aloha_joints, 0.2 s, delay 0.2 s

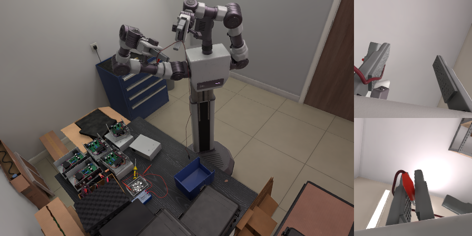R joints 155 68 -86 100 -63 23 85, 469 -290 1622, 80 57 -16, -56 64 -53, 8. L joints 163 -13 -79 73 -76 -19 93, 421 -234 1686, 93 -37 2, 8 24 97, 75. Torso joints 820. Camera 1339 -362 2102, -73 7 -68, 18 98 -9
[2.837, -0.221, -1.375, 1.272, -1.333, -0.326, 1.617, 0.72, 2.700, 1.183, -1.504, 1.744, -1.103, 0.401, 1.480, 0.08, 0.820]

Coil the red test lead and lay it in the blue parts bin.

[2.773, -0.140, -1.356, 1.535, -1.331, -0.381, 2.607, 0.72, 2.607, 1.201, -1.458, 1.749, -0.823, 0.309, 1.059, 0.00, 0.821]
